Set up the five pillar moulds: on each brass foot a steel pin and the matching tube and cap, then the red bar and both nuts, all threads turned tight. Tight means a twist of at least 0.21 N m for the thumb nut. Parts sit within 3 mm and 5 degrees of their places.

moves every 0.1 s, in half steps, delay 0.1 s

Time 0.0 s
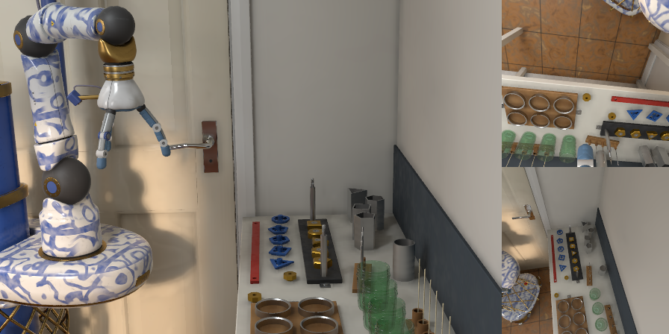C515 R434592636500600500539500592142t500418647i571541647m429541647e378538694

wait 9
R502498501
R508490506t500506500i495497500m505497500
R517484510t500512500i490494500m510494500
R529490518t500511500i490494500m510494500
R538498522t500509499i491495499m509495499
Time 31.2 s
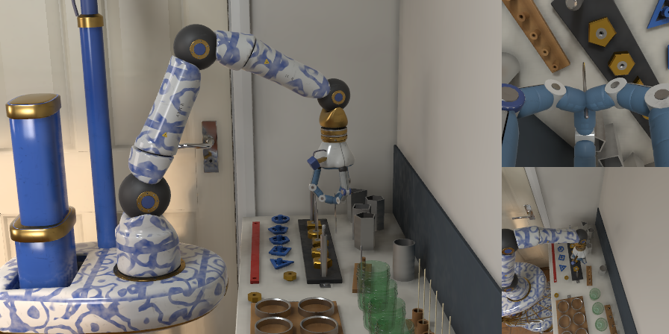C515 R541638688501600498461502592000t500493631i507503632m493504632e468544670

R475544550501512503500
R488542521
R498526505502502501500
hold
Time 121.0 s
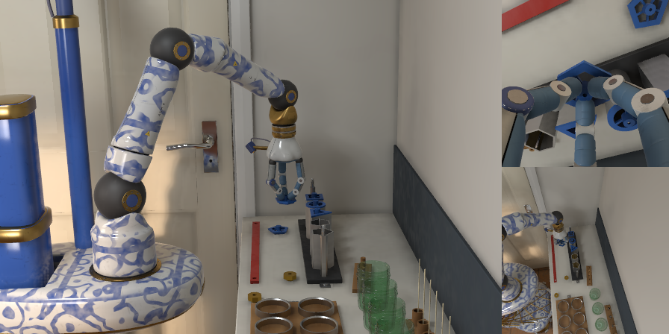C515 R517642725500600500580500560009t500487646i510505647m488506647e454547684

R570478404500516500500
R563512414500512500500
R547536435500508500500t500506497i493496496m508495495
R527546464498506499500e525514507
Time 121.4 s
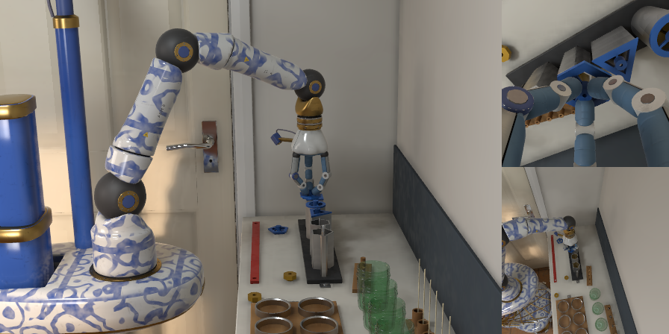C515 R531636706499600500586500551009t500488646i510505646m488506647e459547679

R508542486t500507497i492496496m509494495
R501524498t500506498m508495496
R500508500i493496496
Rt500506497
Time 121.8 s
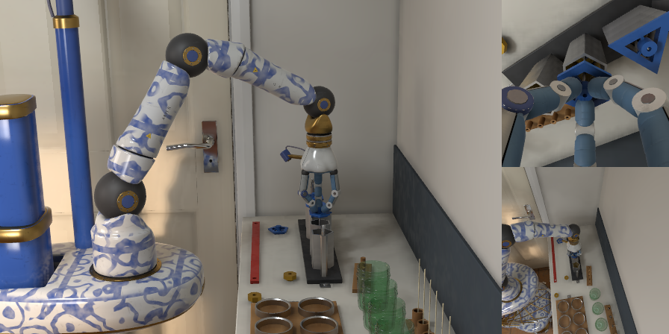C515 R535644701499600500588501548009t500487646i510505647m488506647e463550680

hold
hold
R500504500
R500508500
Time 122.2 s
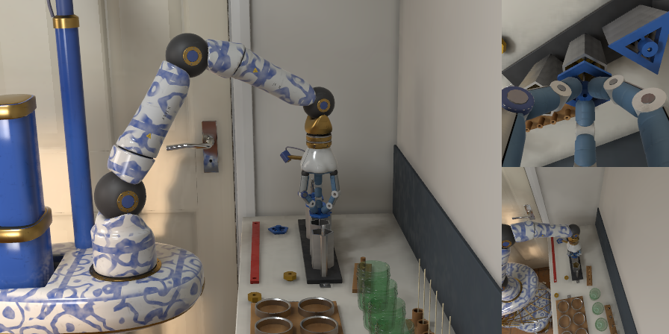C515 R535645701500600500588501548009t500488646i510505647m488507647e463550680

R500510500
R500510500501498498500
R500510500
R500510500
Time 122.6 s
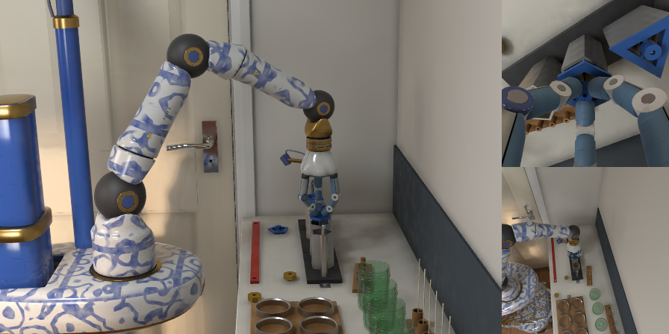C515 R535647701500600500587500549009t500488646i510505647m488507647e464550680

R500510500
R500510500
R498508499
hold
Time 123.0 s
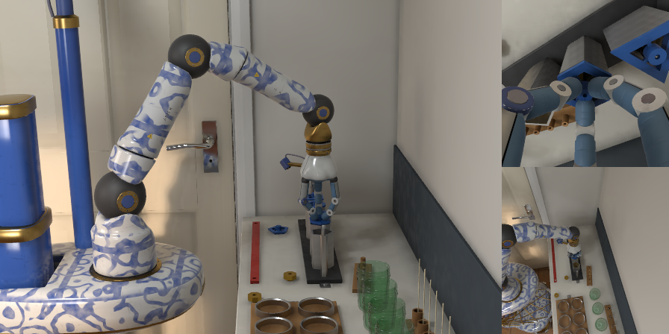C515 R535649701500600500587500549009t500488646i510505647m488507647e465550681

R500500500
hold
hold
Rt500504498i494497497m506495497
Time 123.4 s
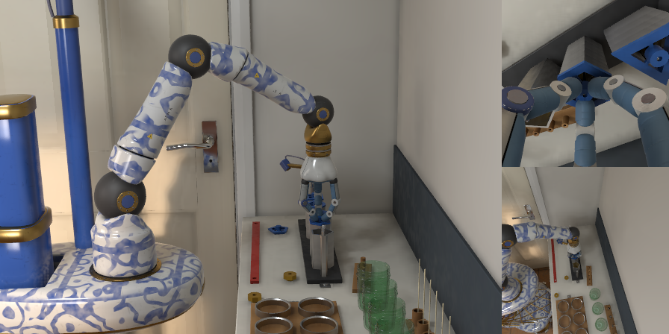C515 R535650701500600500587500549009t500488646i510505647m488507647e465551681

Rt500501499i498499499m502498499
Rt500499500i501500500m499500500
Rt500499500i501501500m499501500
Rt500499500i502501500m498501500
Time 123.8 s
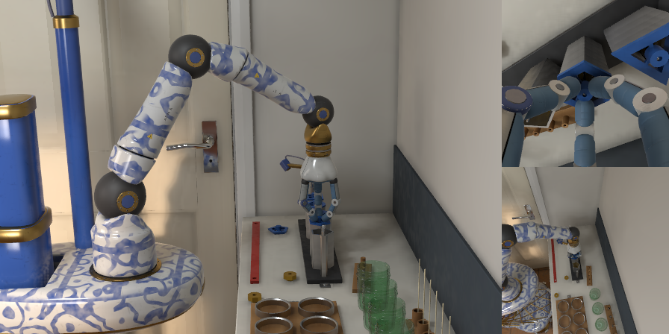C515 R535650701500600500587500549012t500486646i511506647m487507647e465551681

Rt500498500i502501500m498502500
Rt500494500i506504500m496503500
Rt500494500
Rt500496500
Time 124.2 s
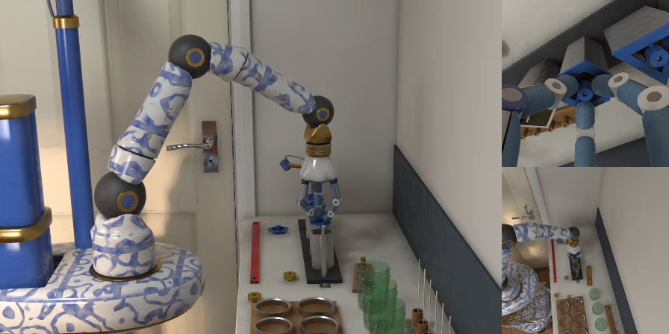C515 R535650701500600500587500549019t500482646i515508647m484509647e465551681

hold
R500498500t500501500i499500500m501500500
R500482500i499500500
R498464504
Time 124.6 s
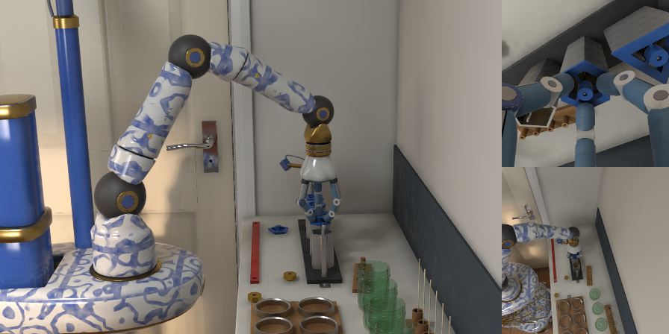C515 R535649701500600500587500549023t500480646i517510647m483510647e465550681

R488450521
R479446546500498500500
R465460577500496500500
R456482598
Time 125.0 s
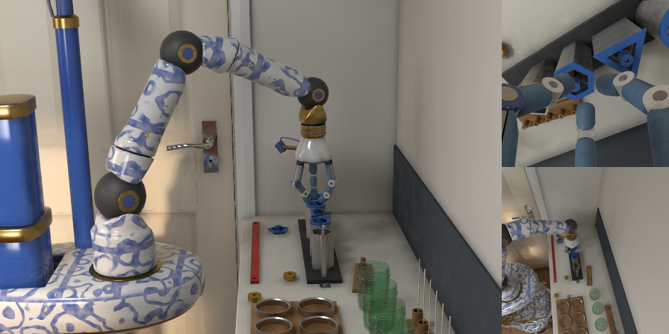C515 R531639708501600500587499550022t500481646i516510647m484510647e460548681

R451498609499496502500
R450510611499494502500
R451524608
R454540602502496501500
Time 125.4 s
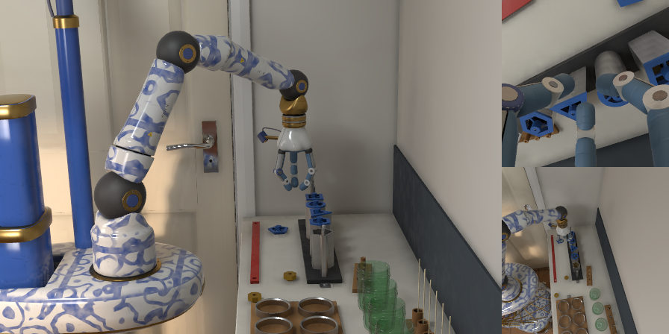C515 R520639732500600499585500553022t500481646i516510647m484510647e457549688

R459564591502494501500
R466582575
R478586549501498498500
R488582526501498498500
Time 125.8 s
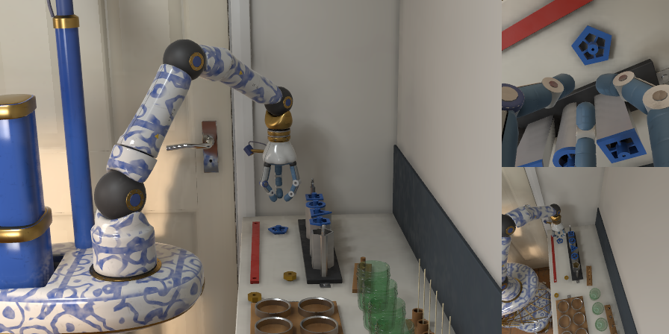C515 R512654750500600499583501555022t500481646i516510647m484510647e459555699

R496566509502498501500e511522525
R499544502
R498522499
hold
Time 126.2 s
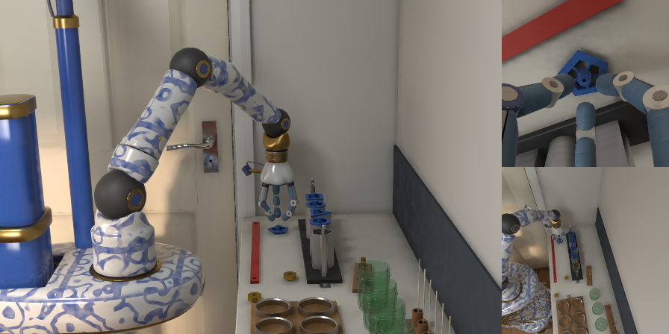C515 R511667753500600499583501556022t500481646i516510647m484510647e462560705

R501500498
hold
R500502500
R500510500
R501518498
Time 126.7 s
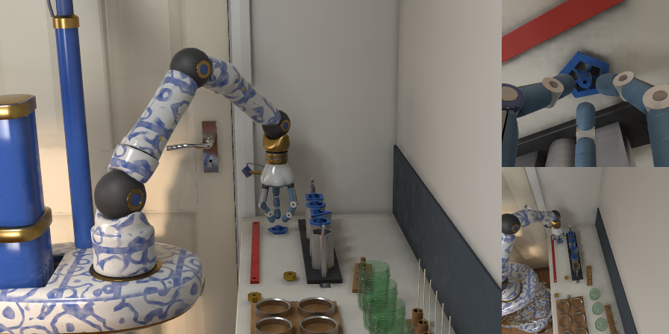C515 R511668753500600499583501556022t500481646i516510647m484510647e463560705

R501522498
R498522499t500502500i498498500m503498500
R500514500t500505500i496497500m504497500
Ri496497500m505497500
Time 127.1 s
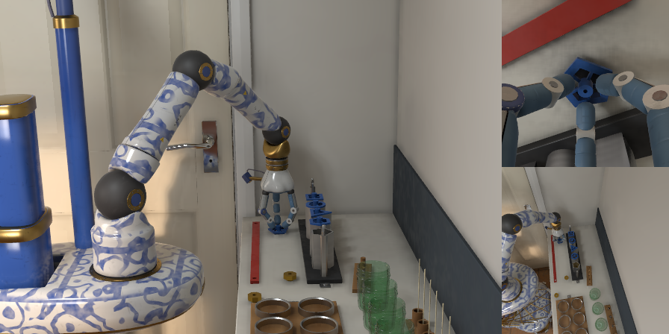C515 R511672752500600499583501556021t500481646i516510647m484509647e464562706

Rt500505500i495497500m505497500
Rt500505500i495498500m505497500
Rt500499500i495497500m501499500
Rt500502499i497498498m504497498
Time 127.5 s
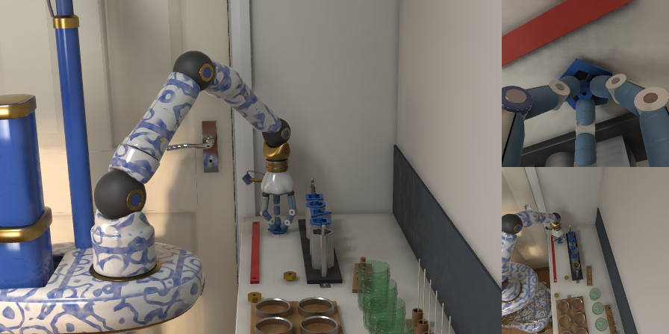C515 R511673752500600499583500556011t500486647i512507647m489507648e464562706

R500502500t500506497i493496495m508495495
Rt500510495i490495493m512493493
Rt500510495i489494494
hold
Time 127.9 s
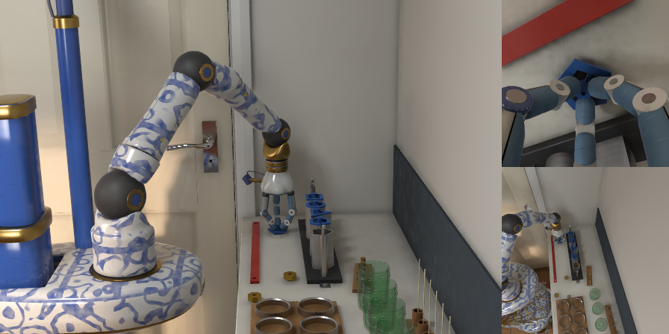C515 R511673752500600499583500556009t500486647i510505646m490506647e464562706

R500496500i490494494
R500480500m511493493
R501460498
R503436493501504498500
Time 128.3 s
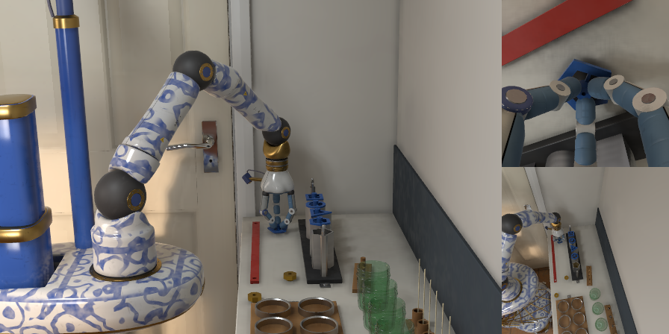C515 R511671752500600499583501556008t500487646i510505646m490506647e464562706

R506416483500508500500
R512402464500512500500
R519400443500516500500
R527412420499518502500
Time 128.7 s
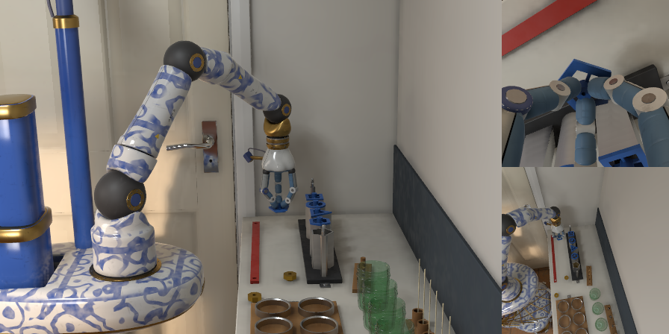C515 R512654748501600500586500551008t500487646i510505646m490506647e459554699

R535432404497520501500
R540450393498520499500
R538466386500520500500
R539478384499520502500
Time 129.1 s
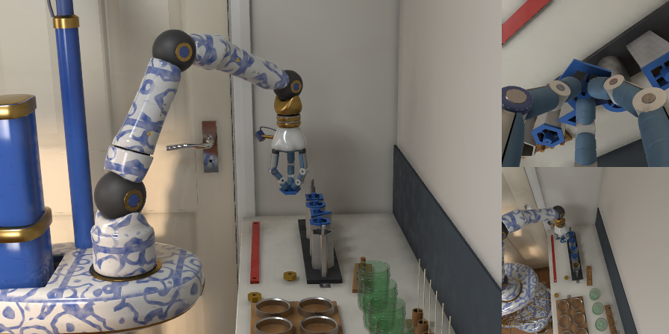C515 R520638728501600500592499538008t500487646i510505646m490506646e455548687

R543488381497522501500
R541498380498520499500
R539506384498516499500m510492494
R534520401498514499500
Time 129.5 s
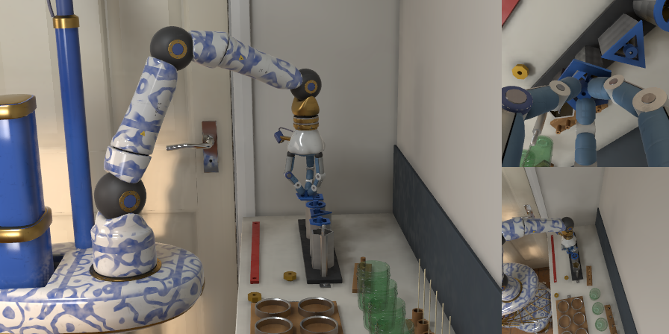C515 R529635702500600500597500523008t500487646i510505646m490506646e455546678

R528536423498510499500
R516542455500506500500
R506540481500504500500
R502524496
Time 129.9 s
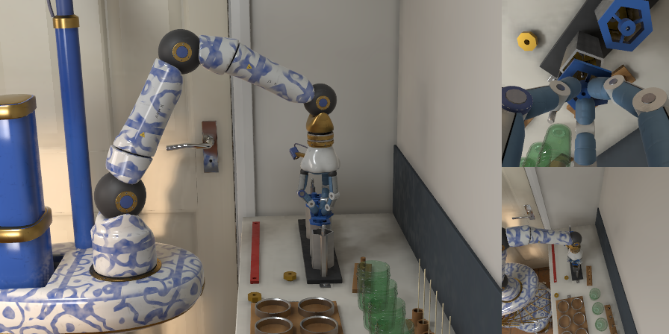C515 R535641685500600500599500515008t500487646i510505646m490506647e460547675

hold
hold
hold
R500500500
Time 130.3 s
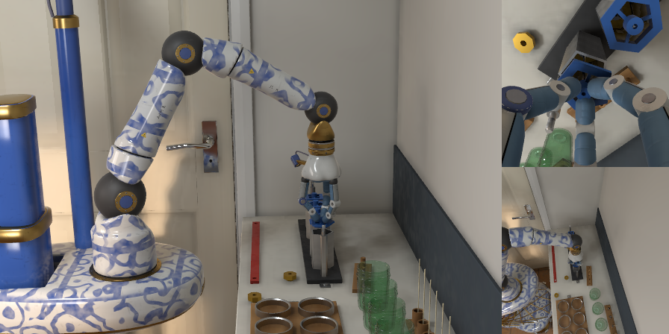C515 R535645684500600500599500514008t500487646i510505646m490506647e462548675

R500504500497500501500
R500508500i491495495
R499512502
R499512502499500502500
R499510502
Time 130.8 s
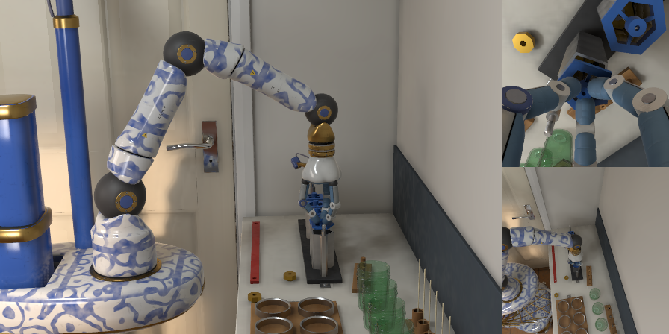C515 R535646684500600498599500514008t500487646i510505646m490506647e462548676

R502510501
R500510500
R500510500
R500506500
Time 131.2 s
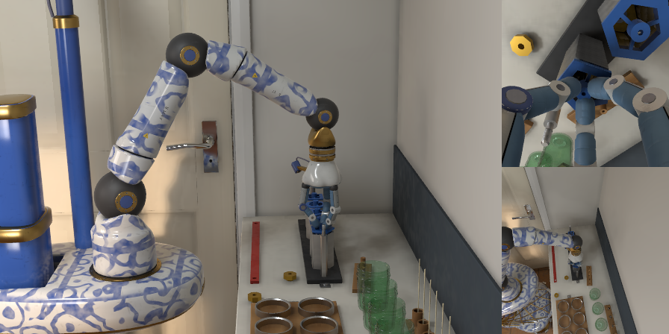C515 R535649684499600498599501514008t500487646i510505646m490506647e464549677

hold
hold
Rt500508497i493495496m509493495
Rt500503499i497498499m504497498
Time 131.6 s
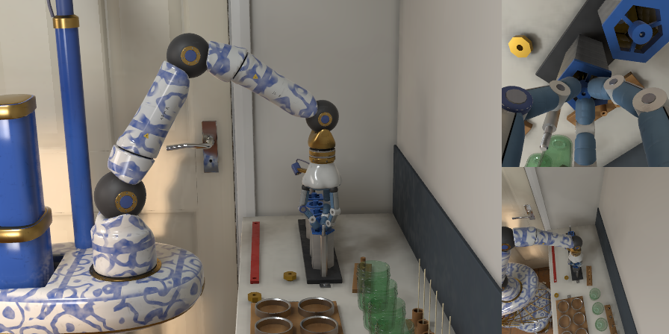C515 R535650685499600498599501514008t500487646i510505646m490506647e464549677

Rt500499500i500501500m499500500
Ri501501500m499501500
Rt500499499i501501499m499501499
Rt500498499i502501499m498501499
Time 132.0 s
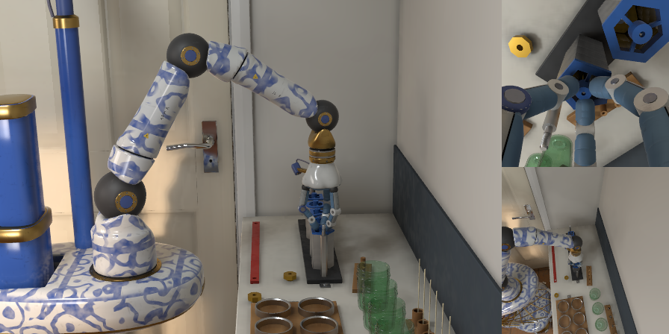C515 R535650685499600498599501514012t500485647i511506647m488507647e464549677

Rt500495500i504502500m496502500
Rt500494500i506503500m494503500
Rt500497500
Rt500499500
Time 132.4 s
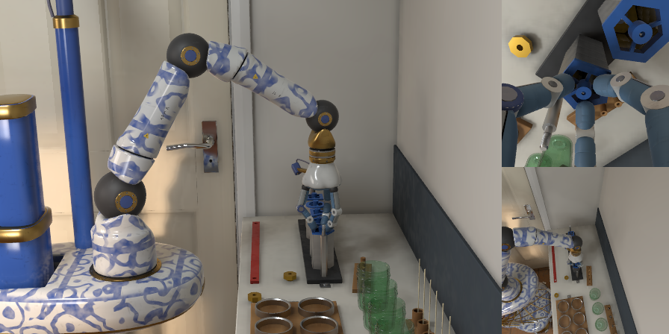C515 R535650685499600498599501514022t500480646i516509646m484509647e464549677

Rm499501500
R500488500
R498474499
R498476499
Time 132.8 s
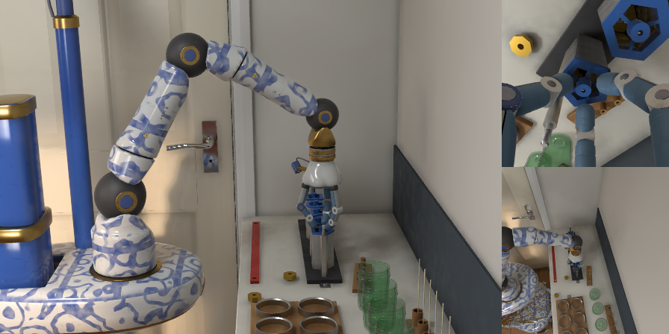C515 R535648684499600498599501514025t500479646i518510646m482510646e464549677

hold
hold
R500500500
Rt500494502i505504502m495503502
Rt500477506i521513506m479512506
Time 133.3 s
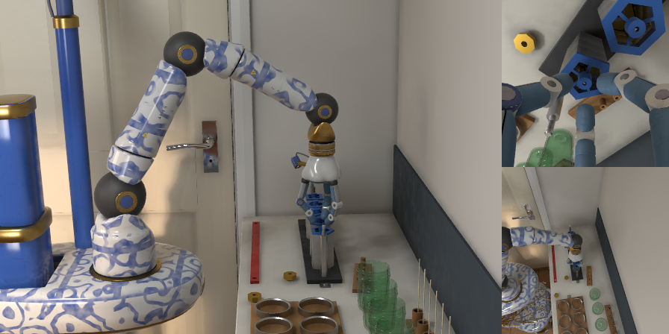C515 R535646684499600498599501515025t500479646i518510646m482510647e463548676

Rt500456504i538522504m461522504
Rt500449498i543525499m455526498
Ri534520495m466520494
Rt500480495
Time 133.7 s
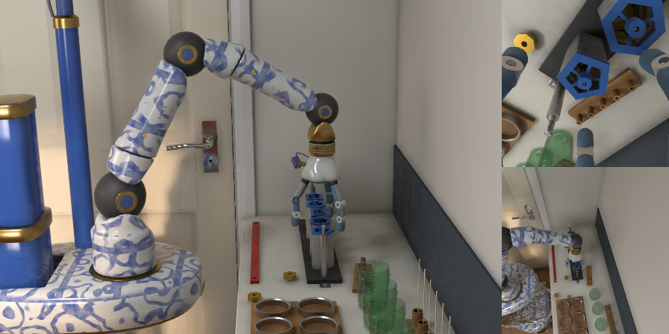C515 R535646684499600498599501515120t500430650i558533651m441534651e463548676

Rt500491497
Rt500496499
hold
Rt500501500
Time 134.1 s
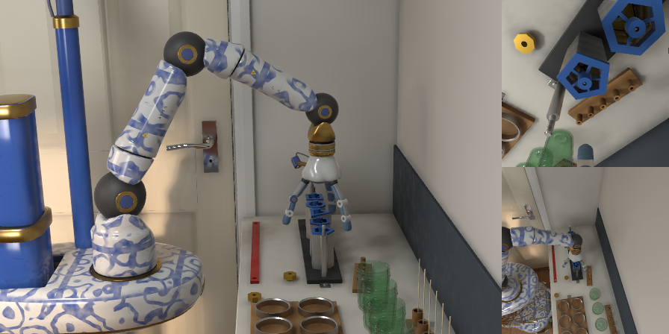C515 R535646684499600498599501515142t500417646i570541647m429541647e463548676

R500496500
R500490500t500503500i499499500m502499500
R500486500t500508500i494496500m506496500
R500484500t500512500i490494500m510494500
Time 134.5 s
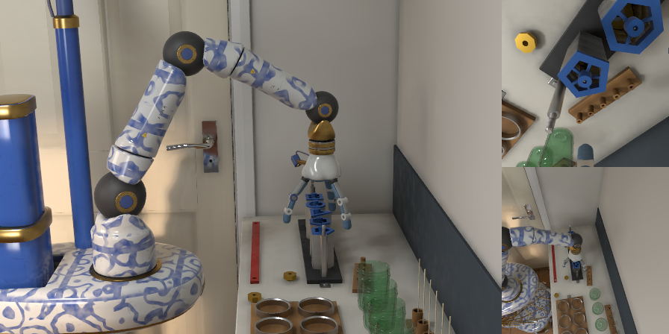C515 R535644684499600498599501515142t500419647i569540647m431540647e462548676

R499480502t500511500i491495499m510494500
R497478503t500508500i492495499m510494500
R493478506t500506500i491495500m510494500
R490476508500502500500t500505500i490494500m510494500
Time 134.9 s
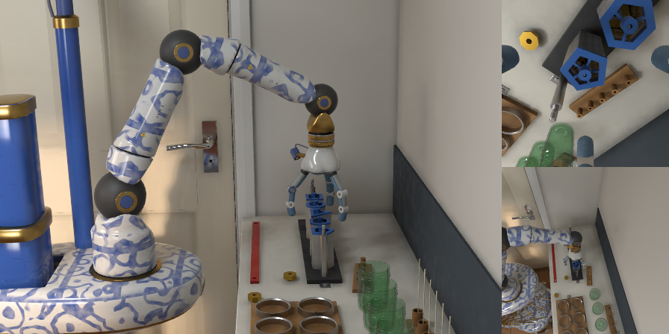C515 R535640685499600498599501515116t500433647i557533647m443533647e461547676

R483478512t500505500i490494500m510494500
R478482519t500507500i490494500m510494500
R473486525500502500500t500508500i490494500m510494500
R469490530t500509500i490494498m510494497
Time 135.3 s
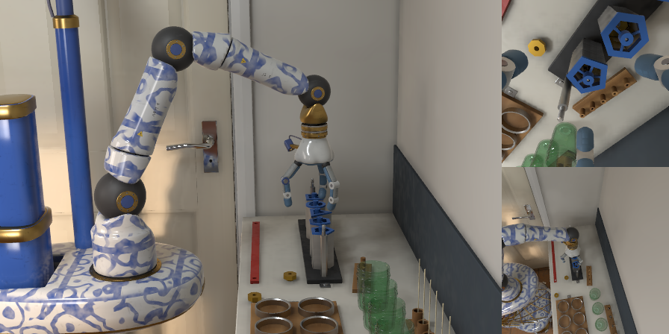C515 R531636689499600498599501514093t500441647i545526647m456525647e456545675

R466494531502502501500t500509500i490494494m510494492
R466496531502504501500t500508500i490494490m511494488
R466500531t500508500i490494488m509495489
R466504531500502500500t500511494i496498494m504498494
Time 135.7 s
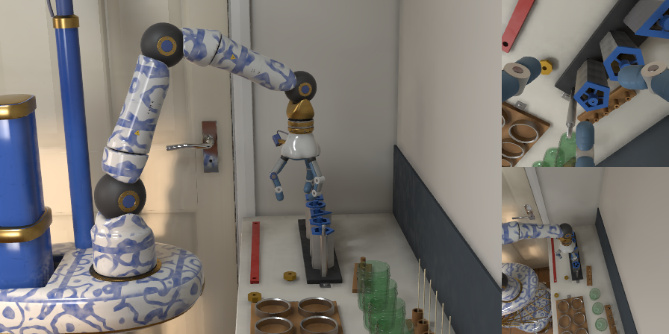C515 R523634695500600499599501511064t500451647i532518639m470517637e451543675

R465506533500502500500t500512490i497498496m502499497
R466508531500504500500t500512487
R466510531t500510495i495497497m505497498
R466512531502502501500t500498502i500500499m501500500
